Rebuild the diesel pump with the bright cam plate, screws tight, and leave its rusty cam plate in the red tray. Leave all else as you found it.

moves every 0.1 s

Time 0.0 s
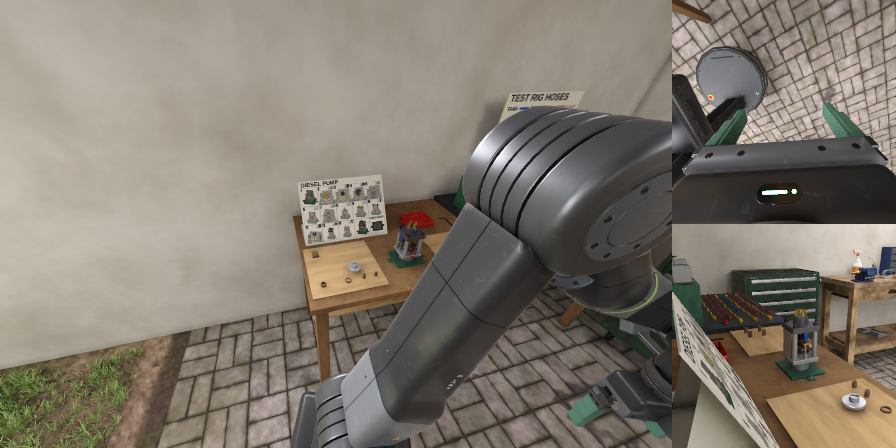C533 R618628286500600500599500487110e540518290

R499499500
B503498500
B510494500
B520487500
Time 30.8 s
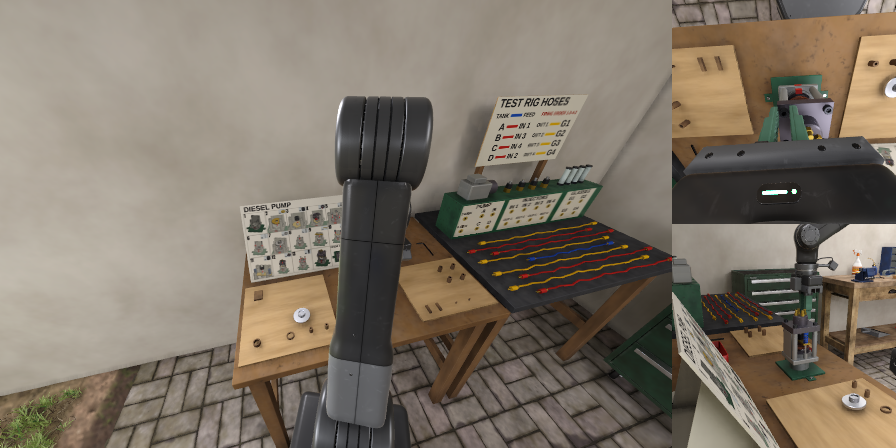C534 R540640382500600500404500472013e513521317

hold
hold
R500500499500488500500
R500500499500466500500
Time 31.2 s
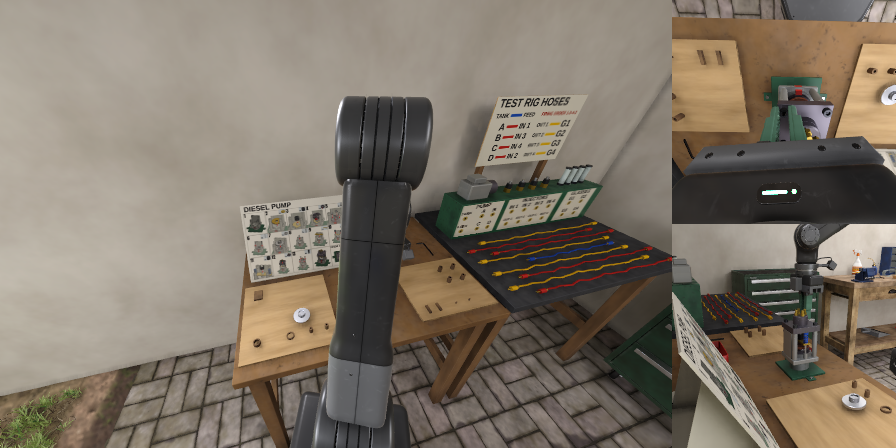C533 R541635385500600500409500459012e514516320

R500500499500451500500
R500500499500447500500
R499500499500446500500
R499500499500446500500
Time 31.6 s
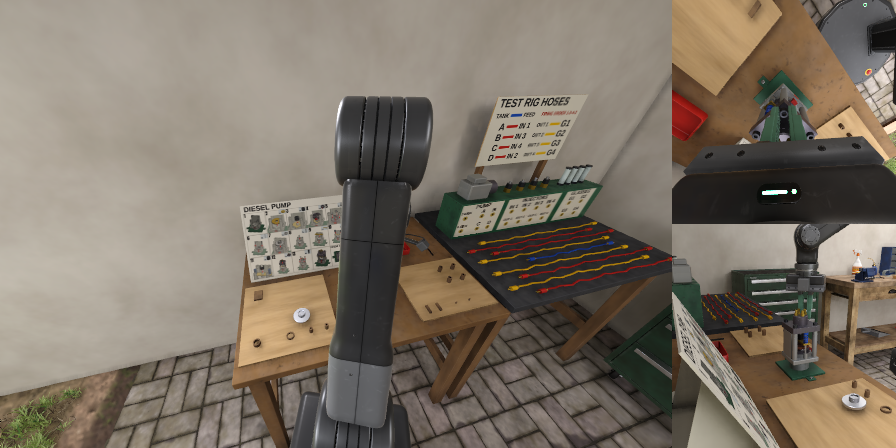C534 R540640382500600500469500405012e513521317

R499500499500446500500
R499500499500446500500
R499500499500446500500
R499500499500446500500
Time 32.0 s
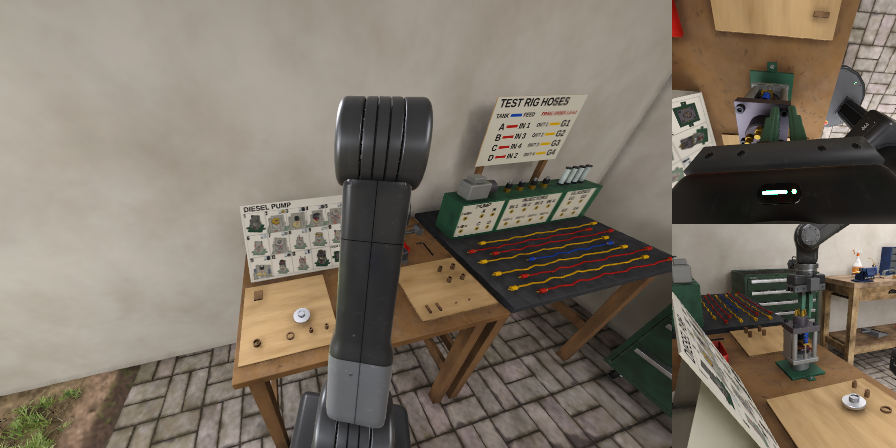C534 R540640382500600500549500413012e513521317

R500500499500446500500
R500500499500447500500
R500500499500447500500
R499500499500446500500
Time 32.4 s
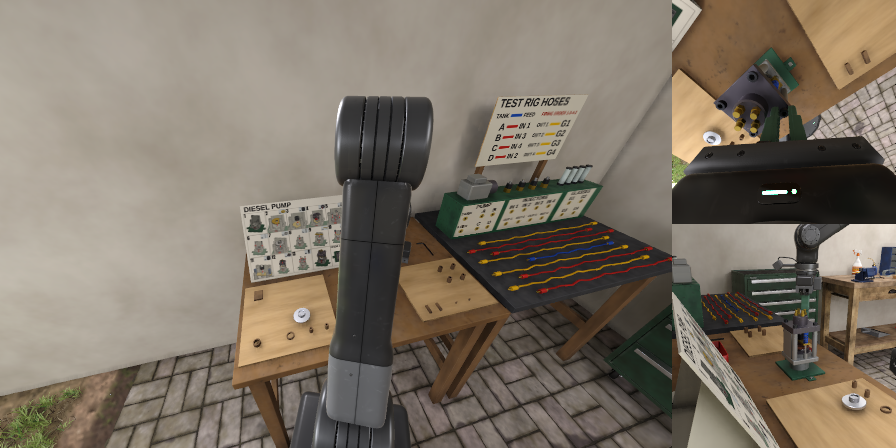C533 R541634385500600500597500476012e514516320

R500500499500446500500
R500500499500446500500
R500500499500446499500
R500500499500446499500
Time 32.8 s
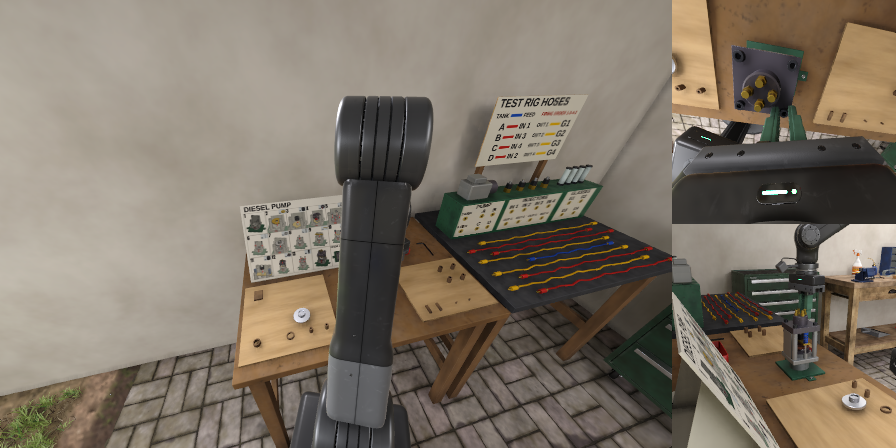C533 R541634385500600500588500547012e514515320

R500500499500446500500
R500500499500447500500
R500500499500447500500
R500500499500446499500
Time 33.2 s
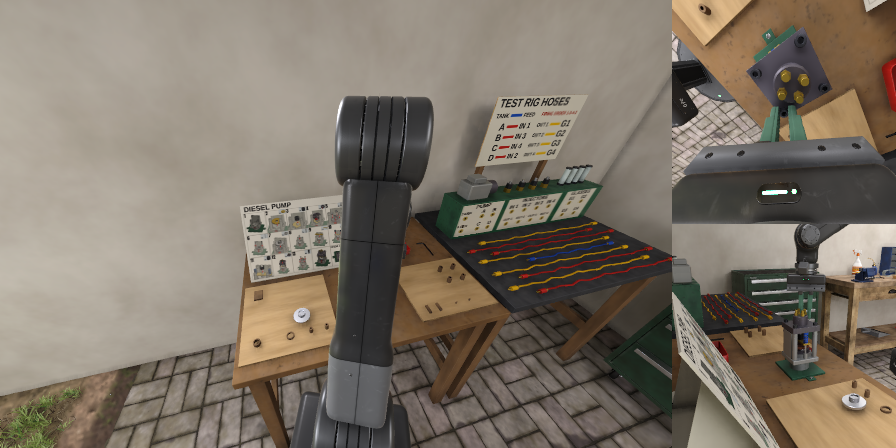C533 R541634385500600500515500599012e514516320

R500500499500446499500
R500500499500446500500
R500500499500446500500
R500500499500446500500
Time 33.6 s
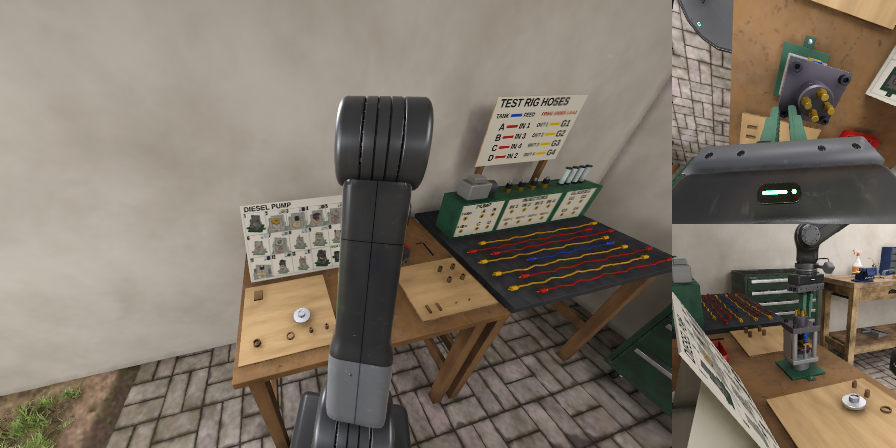C533 R541634385500600500437500577012e514515320

R500500499500459500514
R500500499500481500507
hold
hold
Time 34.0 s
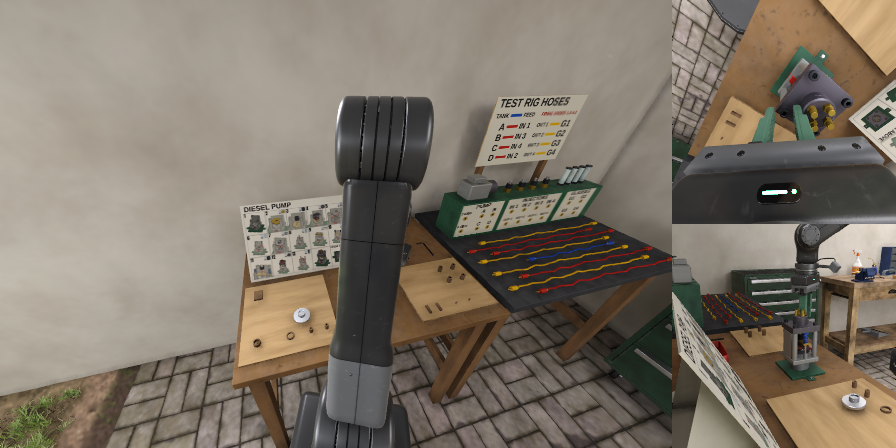C533 R541634385500600500418500557026e514515320

hold
hold
R500499500500512500500
R500499500500534500500
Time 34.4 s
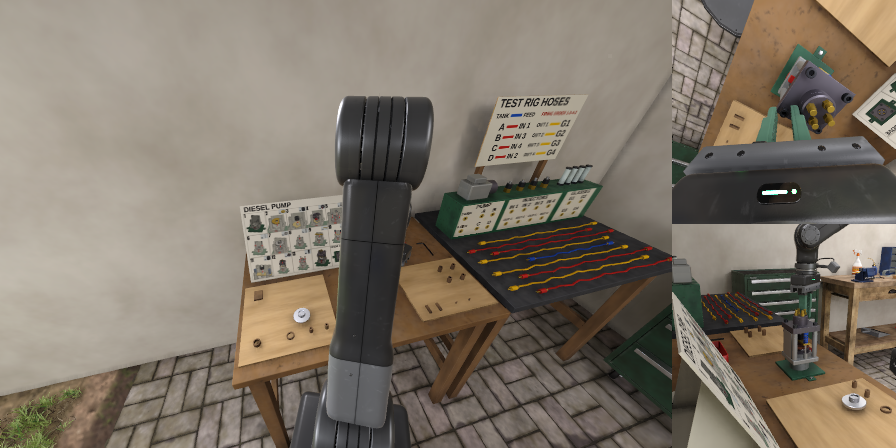C533 R541634385500600500428500569019e514516320

R500500499500549500500
R499500499500553500500
R499499499500554500500
R500499499500554500500
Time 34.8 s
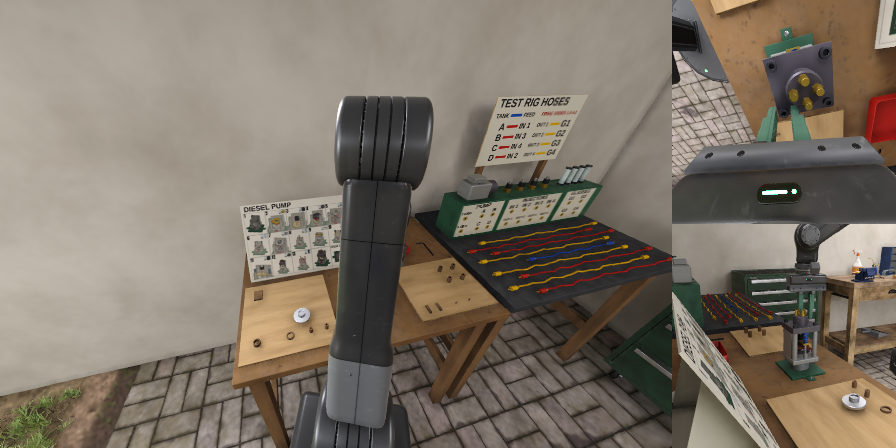C534 R540640382500600500500500600019e513521317

R500500499500554500500
R500500499500554500500
R500499499500554500500
R500499500500554500500
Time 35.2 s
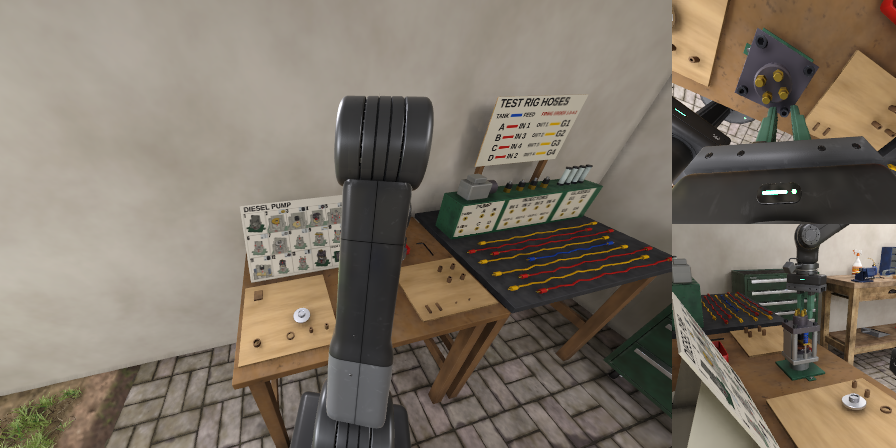C534 R540640382500600500567500575019e513521317

R500499500500553500500
R499500499500553500500
R499500499500554500500
R500499499500554500500
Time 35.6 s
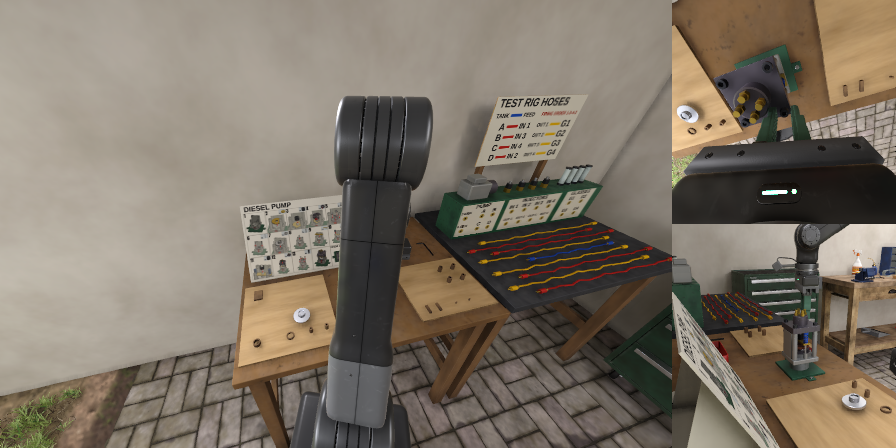C533 R541634385500600500599500490019e514516320

R500499499500554500500
R500500499500554500500
R500500499500554500500
R500499500501554500500
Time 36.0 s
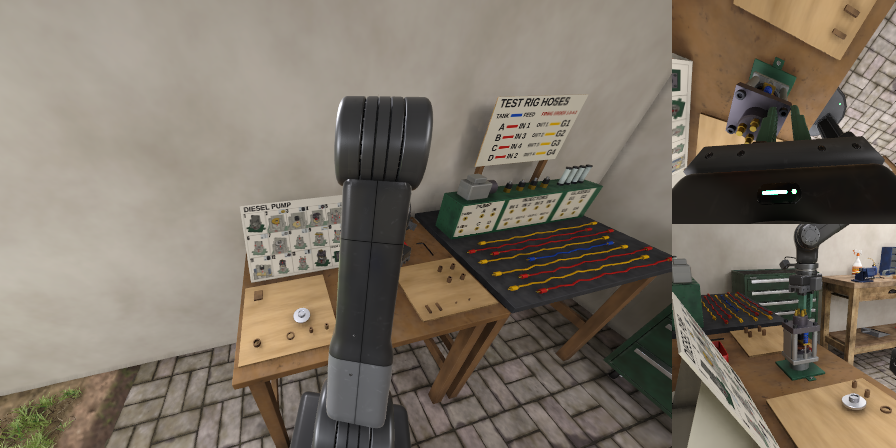C533 R541634385500600500559500420019e514516320

R500499499501553500500
R499500499500553500500
R499500499500554500500
R500500500500554500500
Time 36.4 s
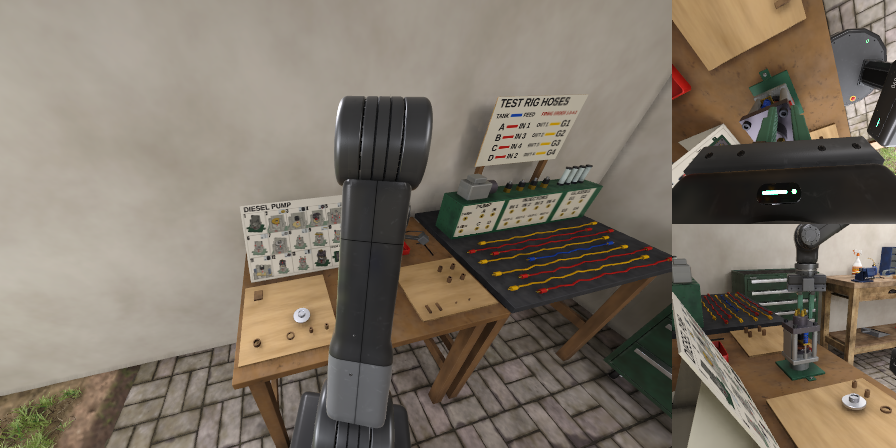C534 R540640382500600500482500402019e513521317

R500499499500554500500
R500499499501554500500
R500499499501554500500
R500500499500554500500
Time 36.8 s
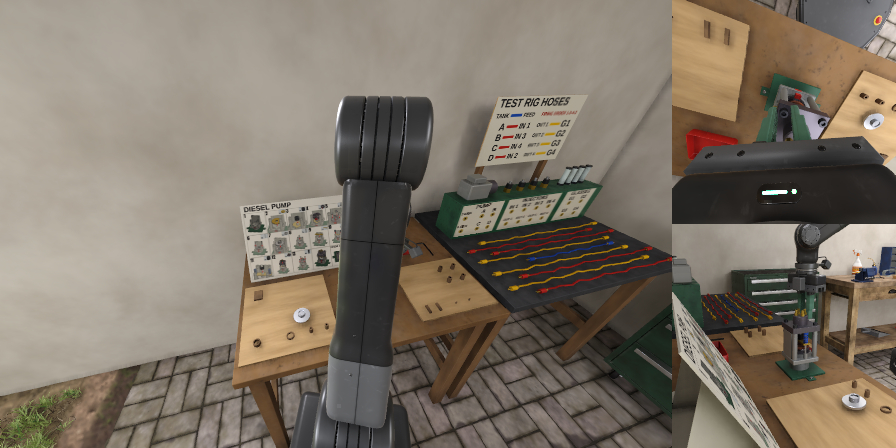C533 R541634385500600500420500440019e514515320

R500500500500541500500
R499500500500519500500
R499499499
hold
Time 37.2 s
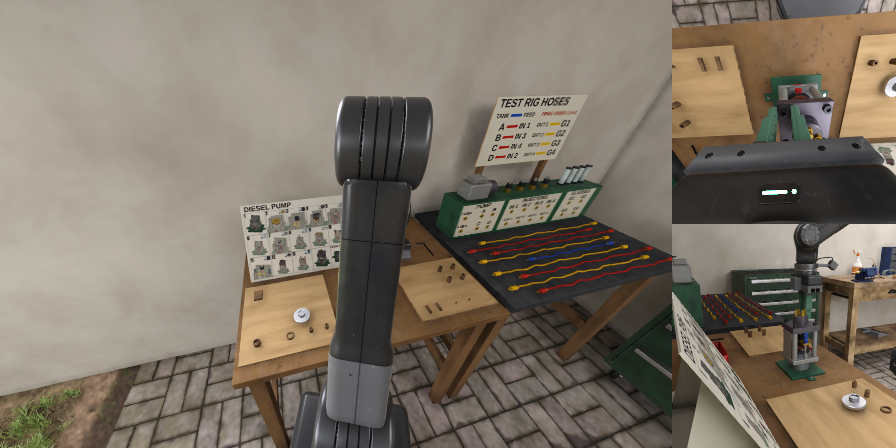C534 R540640382500600500404500472019e513521317

hold
R500500499500500500481
hold
hold
hold
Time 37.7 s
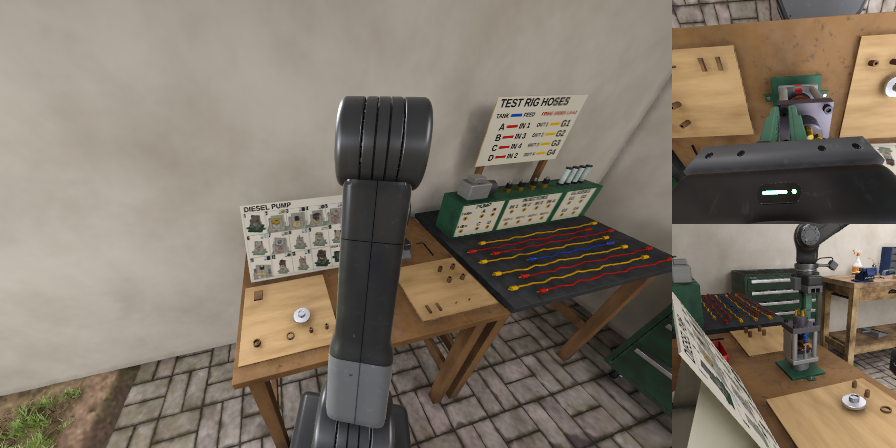C534 R540640382500600500404500472013e513521317

hold
hold
R500499499500487500500
R500499499500465500500
R500499499500451500500
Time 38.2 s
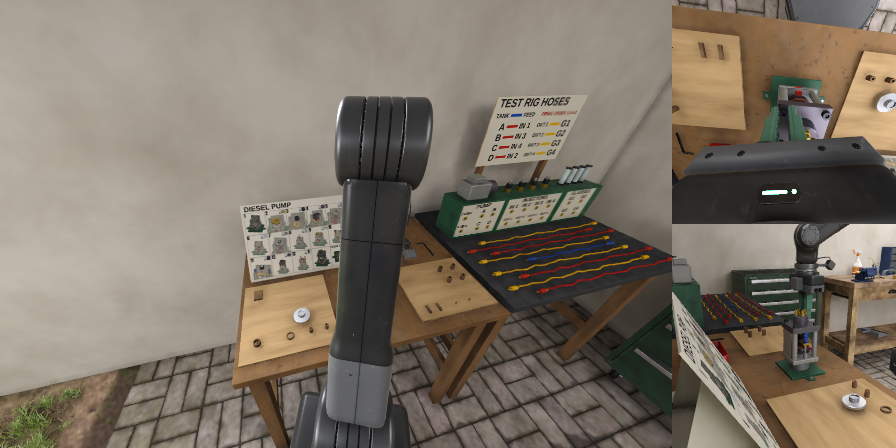C534 R540640382500600500409500458012e513521317

R500499499500447500500
R500499499500446500500
R499499499500446500500
R499499499500447500500
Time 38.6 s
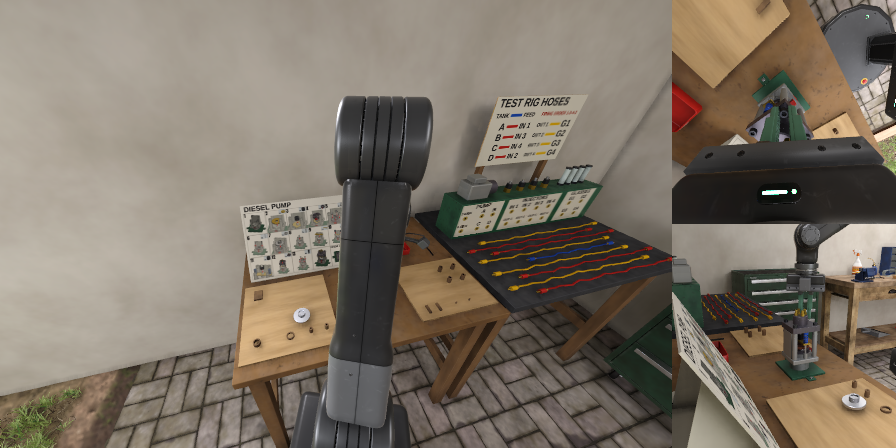C534 R540640382500600500479500402012e513521317

R499499499500447500500
R500499499500446500500
R500499499500446500500
R500499499500446500500
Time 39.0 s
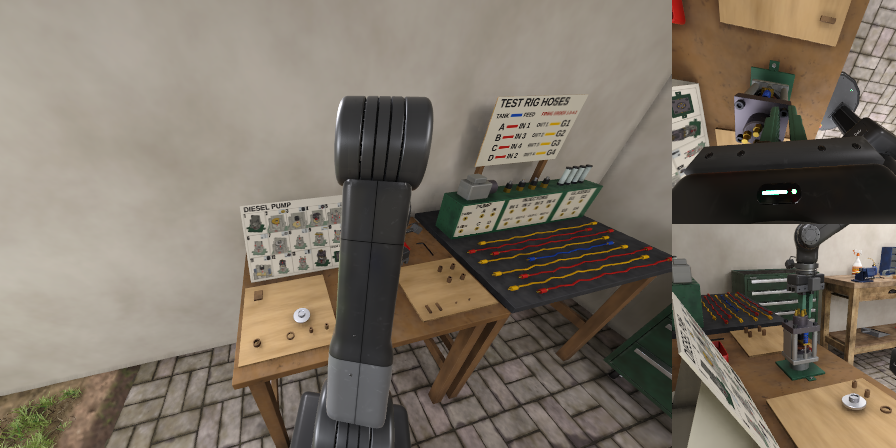C534 R540640382500600500558500418012e513521317

R500499499500446500500
R500499499500446500500
R500499499500446500500
R500499499500446500500
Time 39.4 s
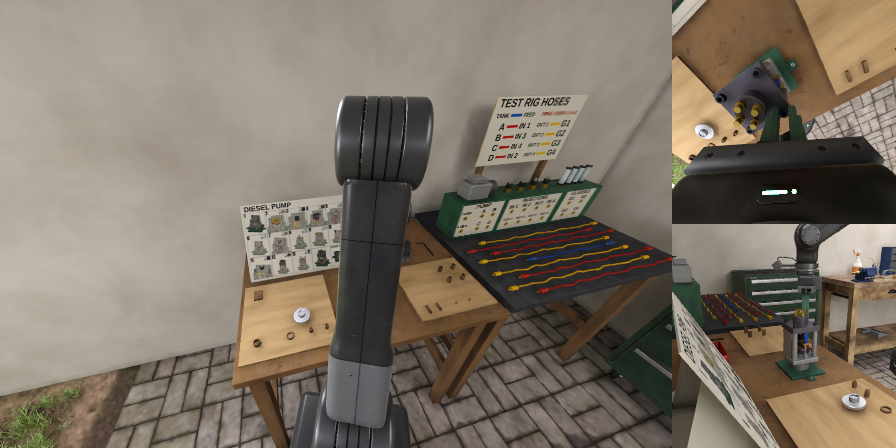C533 R541634385500600500597500477012e514515320

R500499499500447500500
R500499499500447499500
R500499499500446499500
R500499499500446500500
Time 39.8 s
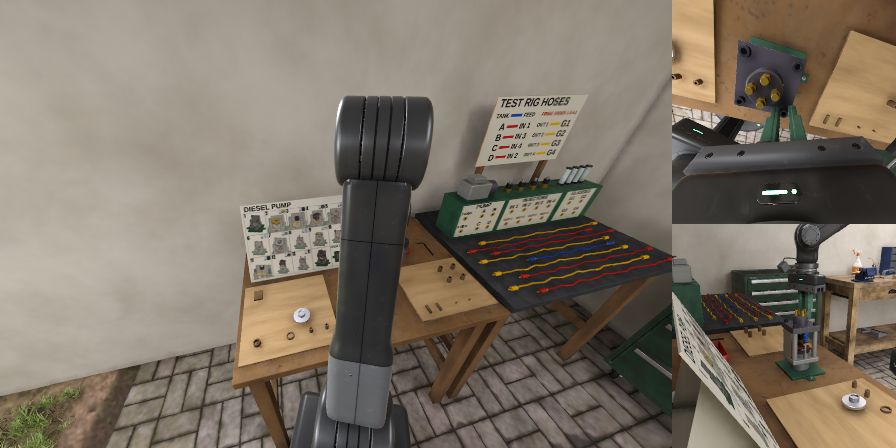C533 R541634385500600500577500564012e514515320

R500499499500446500500
R500499499500446500500
R500499499500446500500
R500499499500446500500
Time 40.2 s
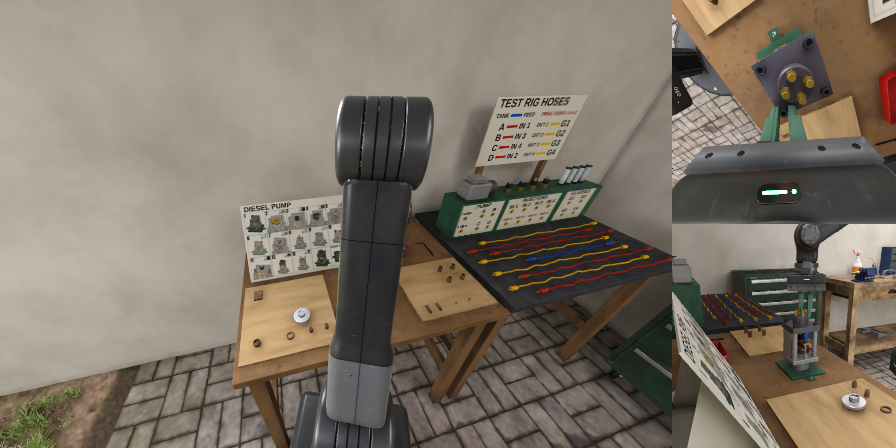C533 R541634385500600500514500599012e514515320

R500498499500447499500
R500498499500447499500
R499499499500446500500
R499499499500458501500
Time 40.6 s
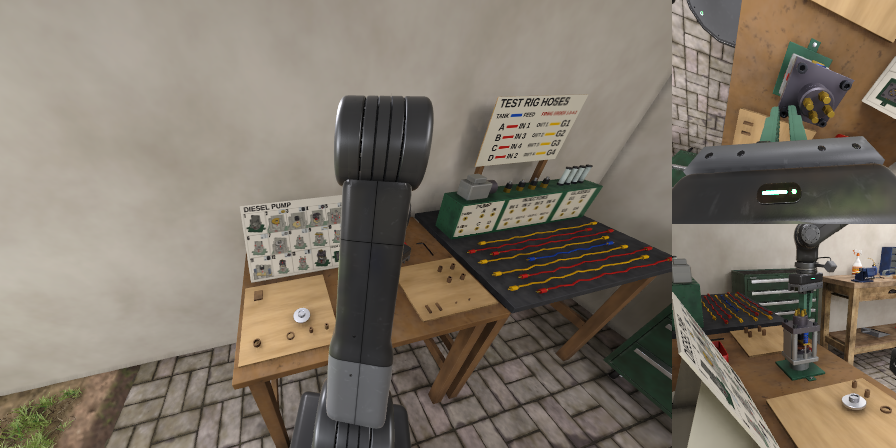C533 R541634385500600500429500570012e514515320

R500499499500481500500
hold
hold
hold
R500501499500500500514
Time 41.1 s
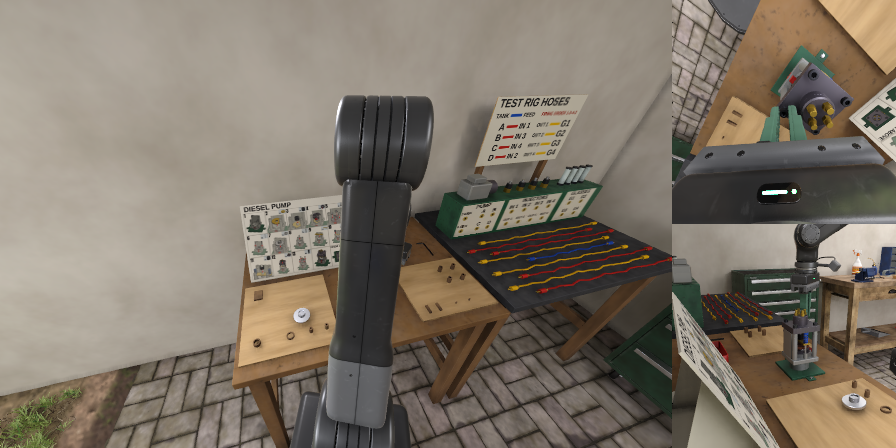C533 R541634385500600500418500558012e514515319

R500501499500499500507
hold
hold
R500499500500502500500
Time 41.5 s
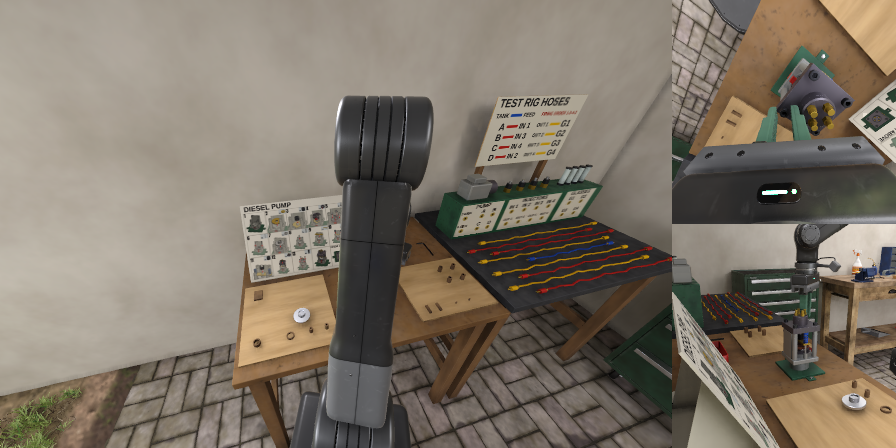C534 R540640382500600500417500556019e513521317

R499498500500507500500
R499496499500514500500
R500493499501526500500
R500490499501537500500
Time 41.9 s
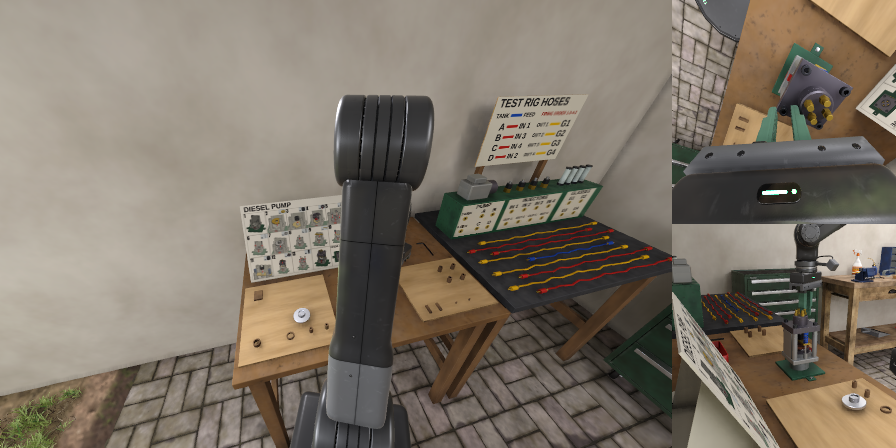C534 R540638382500600500433500574019e513521316

R500488499500546500500
R500487499500550500500
R500486500500552500500
R499486500500552500500
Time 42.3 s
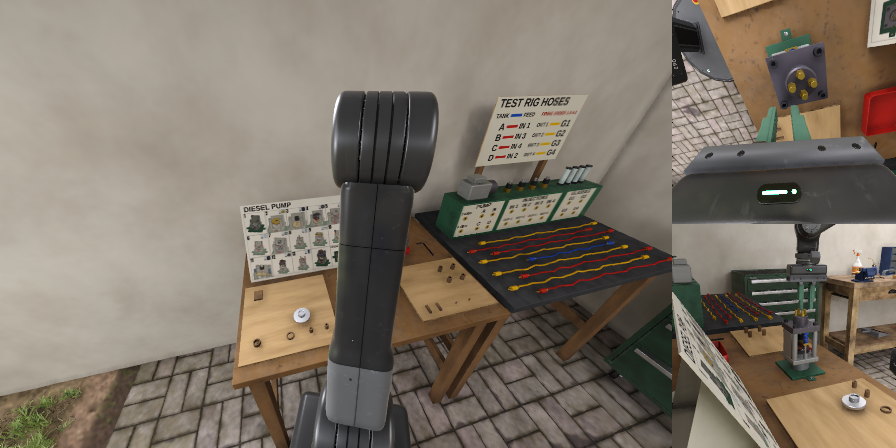C533 R541627385500600500502500600019e513514315

R497489501500552500500
R494493502500552500500
R490496504500552500500
R488498507500553500500
